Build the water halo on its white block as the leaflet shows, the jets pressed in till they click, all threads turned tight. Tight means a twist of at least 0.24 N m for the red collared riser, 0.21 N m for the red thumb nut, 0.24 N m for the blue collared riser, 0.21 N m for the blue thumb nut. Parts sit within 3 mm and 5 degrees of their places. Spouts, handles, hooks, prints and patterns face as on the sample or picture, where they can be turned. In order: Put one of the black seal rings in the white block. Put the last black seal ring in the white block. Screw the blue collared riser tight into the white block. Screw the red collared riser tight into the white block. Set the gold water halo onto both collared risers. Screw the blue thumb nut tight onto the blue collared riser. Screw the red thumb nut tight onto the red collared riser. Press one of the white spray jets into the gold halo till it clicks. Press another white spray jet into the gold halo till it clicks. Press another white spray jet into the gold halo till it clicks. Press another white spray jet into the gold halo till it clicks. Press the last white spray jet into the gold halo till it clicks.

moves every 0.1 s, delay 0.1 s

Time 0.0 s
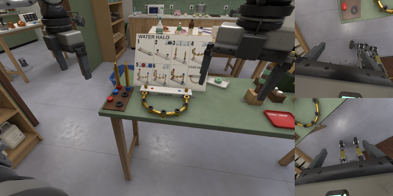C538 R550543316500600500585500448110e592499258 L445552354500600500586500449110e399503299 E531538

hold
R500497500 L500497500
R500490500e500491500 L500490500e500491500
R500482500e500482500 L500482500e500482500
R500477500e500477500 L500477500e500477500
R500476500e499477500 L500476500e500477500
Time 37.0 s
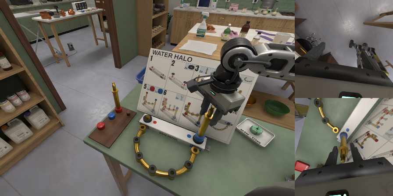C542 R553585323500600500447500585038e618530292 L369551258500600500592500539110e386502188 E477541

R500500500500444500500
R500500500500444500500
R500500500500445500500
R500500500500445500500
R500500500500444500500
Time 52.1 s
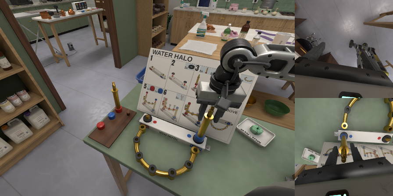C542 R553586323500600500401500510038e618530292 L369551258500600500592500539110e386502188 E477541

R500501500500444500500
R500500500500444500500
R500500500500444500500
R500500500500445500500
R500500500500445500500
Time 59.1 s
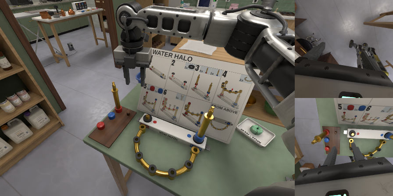C542 R491572356500600499599500483045e557522328 L369550257500600500592500539110e386502188 E477541

R464504519501482501500
R464503519500482501500
R470503516500485500500
R479502511501489500500
R489501506501494500500
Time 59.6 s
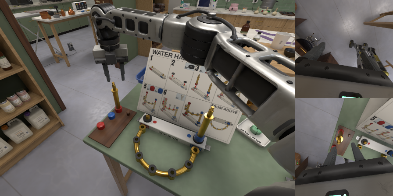C542 R472574365500600499599500516045e532524325 L369550257500600500592500539110e386502188 E477541

R496500503
hold
hold
hold
R501505500
R500511500
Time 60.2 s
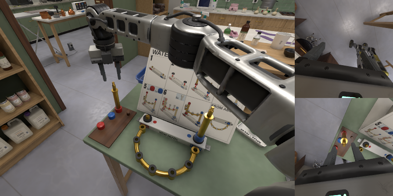C542 R469575367500600500598500521045e527524324 L369550257500600500592500539110e386502188 E477541

R500521500
R500528500
R500530500
R500526500
R500519500
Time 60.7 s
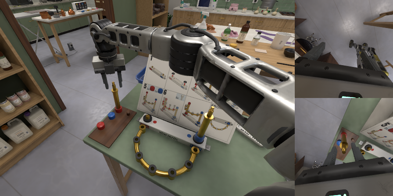C542 R469586367500600500598500521045e527530324 L369550257500600500592500539110e386502188 E477541

R500513500
R499506500
hold
R500500500
hold
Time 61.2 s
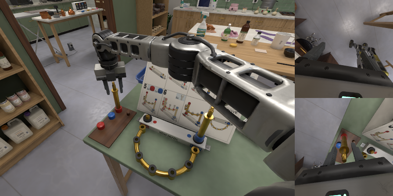C542 R469592367500600500598500521045e527533324 L369550258500600500592500539110e386502188 E477541

R500500500500500500460
R500500500500500500460
R500500500500500500470
hold
R500499500
R500495500
R500488500
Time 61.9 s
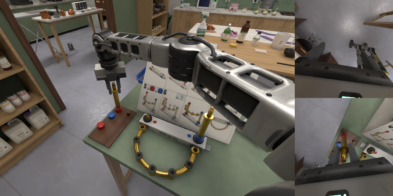C542 R469592367500600500598500521027e527533324 L369550257500600500592500539110e386502188 E477541

R501477499500499500500
R504470498500498500500
R512473494500494500500
R520481490500489500500
R527488487500485500500
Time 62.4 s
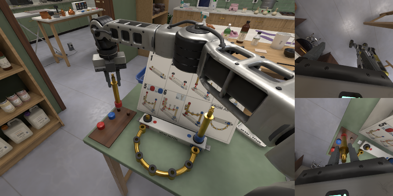C542 R472581366500600500597500525027e531527325 L369551258500600500592500539110e386502188 E477541

R530491486500483500500
R530492485499483500500
R530492484499483500500e537492502
R530493484500482500500
R531493485500482500500
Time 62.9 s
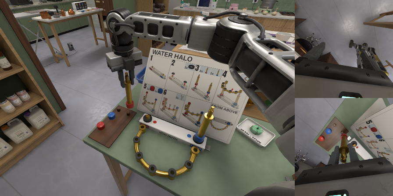C542 R487576358500600500585500553027e553524329 L369551257500600500592500539110e386502188 E477541

R530492485499483500500
R529494486499484499500
R524501488500486499500
R517508492500490500500
R509512495500495500500
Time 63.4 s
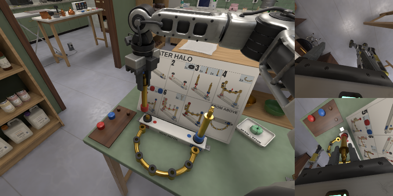C542 R502574350500600501565500576027e570523327 L369551257500600500592500539110e386502188 E477541

R503512498
R500507500
hold
R500500500
hold
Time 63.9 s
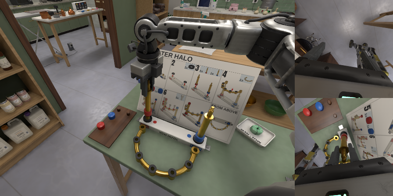C542 R504578349500600501561500579027e573525326 L369551257500600500592500539110e386502188 E477541

R500500500500499500500
R500501500500495500500
R500503500500491500500
R499506500500488500500
R499507500499488500500
R499508500500492500500
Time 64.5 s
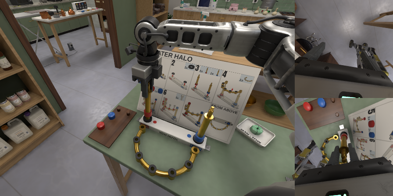C542 R504581349500600500548500588027e573526326 L369551257500600500592500539110e386502188 E477541

R500508500500497500500
R500508500
R500507500
R500504500
hold
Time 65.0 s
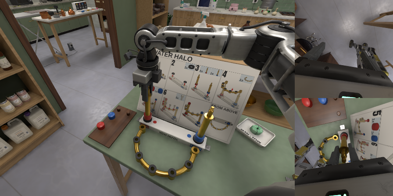C542 R504584349500600500545500589027e573528326 L369551258500600500592500539110e386502188 E477541

hold
R500501501501523500500
R500501501501547500500
R501501501500556500500
R501501501500556500500e500498500
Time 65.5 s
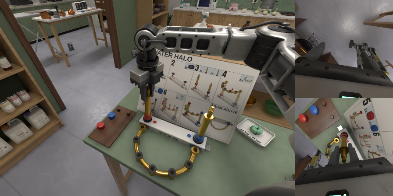C542 R504584349500600500585500553027e573528326 L369551258500600500592500539110e386502188 E477541

R501501501500556500500
R501501501500557500500
R501501500500557500500
R500501500500557500500e499496500
R500501500500556500500
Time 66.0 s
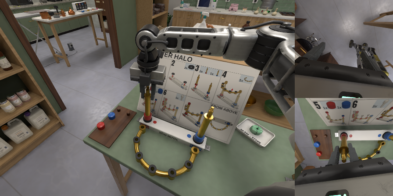C542 R505584349500600500593500463027e573528326 L369551258500600500592500539110e386502188 E477541

R500501500500556500500
R500501500500557500500
R500501500500557500500
R500501500500557500500
R500501500500557500500
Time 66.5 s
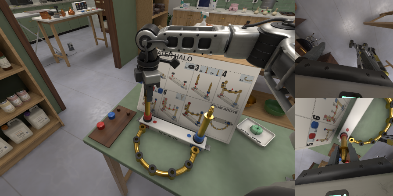C542 R505584349500600500514500401027e573527326 L369550258500600500592500539110e386502188 E477541

R499501500500556500500e499496500
R499501500500556500500
R499501500500557500500
R499501501500557501500
R499501501500557501500
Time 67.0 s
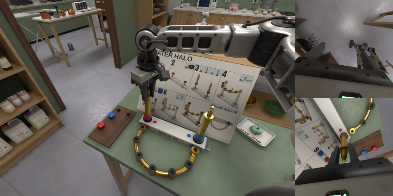C542 R505584349500600500416500447027e573526326 L369550258500600500592500539110e386502188 E477541

R499501501500557501500
R499501501500556501500
R499501501500556501500e499496500
R499501501500557501500
R499501502500557501500
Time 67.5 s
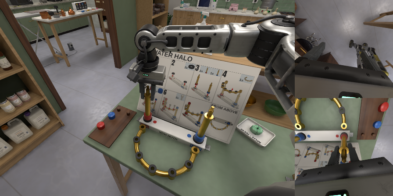C542 R504584349500600500411500546027e573525326 L369550258500600500592500539110e386502188 E477541

R499501502500557501500
R500501502500557501500
R500501502500557500500
R500501502500553500500
R500501501501533500500
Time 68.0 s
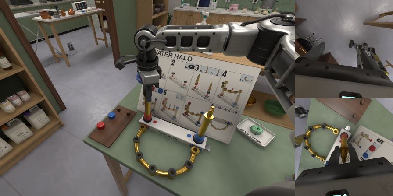C542 R504584349500600500494500600027e572525326 L369550258500600500592500539110e386502188 E477541

R500501501501512500500
hold
hold
R500501501500500500511
hold
hold
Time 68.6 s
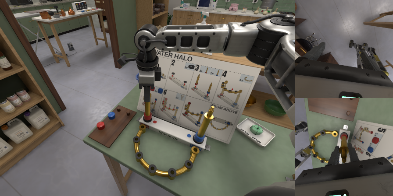C542 R504584349500600499505501600038e572525326 L369550258500600500592500539110e386502188 E477541

hold
R501500499501487500500
R501500500501466500500e503497499
R501500500500451500500
R500499500500445500500
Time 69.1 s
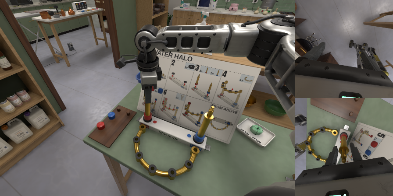C542 R505585349500600500473500596038e573525326 L369551257500600500592500539110e386502188 E477541

R500500500500444500500
R500500500500444500500
R500500500500445500500
R500500500500445500500
R500500500500444500500e499498500
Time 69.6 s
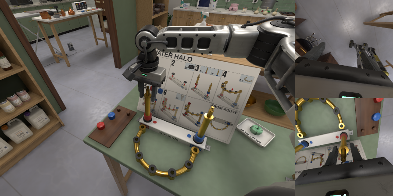C542 R504585349500600500404500526038e573526326 L369551257500600500592500539110e386502188 E477541

R500500500500444500500
R500500500500445500500
R500500500500445500500
R500500500500444500500
R500500500500444500500
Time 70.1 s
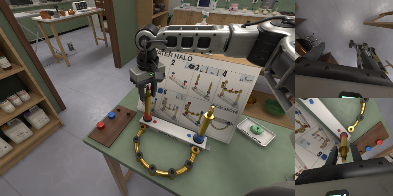C542 R505584349500600500421500439038e573526326 L369550258500600500592500539110e386502188 E477541

R500500500500445500500
R500500500500445500500e500499500
R500500500500444500500
R500500500500444500500
R500501500500445500500
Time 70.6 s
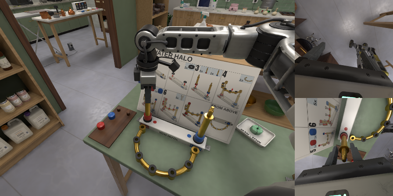C542 R505585349500600500522500403038e573527326 L369551257500600500592500539110e386502188 E477541

R500500500500445500500
R500500500500444500500e500500500
R500500500500444500500
R500500500500445500500
R500500500500445500500
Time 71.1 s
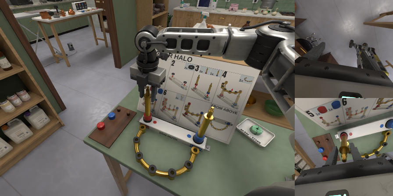C542 R504585349500600500595500469038e573528326 L369551257500600500592500539110e386502188 E477541

R500500500500444500500
R500500500500444500500e499497500
R500500500500445500500
R500499500500445500500
R500500500500457500500
